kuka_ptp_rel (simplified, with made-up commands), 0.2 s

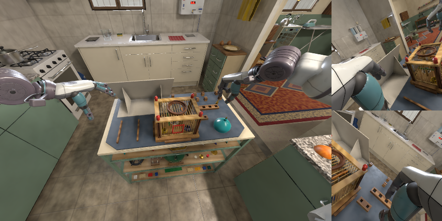R joints 94 92 -68 127 69 -59 38, 586 -433 253, 0 0 -100, 100 7 0, 18, tips 21 31 153, 23 86 155, 9 54 93. L joints 121 72 -97 123 90 -34 10, 645 181 279, 8 -28 -96, -72 65 -25, 119, tips 21 14 152, 30 -129 154, 5 -130 155. Torso joints 450. Base. Head -14 46. Camera 209 -19 628, 68 -16 -72, -24 -97 0

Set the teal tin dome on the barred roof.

R: PTP_REL {A1 -2.48, A2 2.76, A3 -1.93, A4 1.35, A5 -6.10, A6 1.37, A7 9.14}
R: GRIP(17.9)
L: PTP_REL {A1 0.04, A2 0.02, A3 0.01, A4 0.11, A5 -0.13, A6 -0.03, A7 0.15}
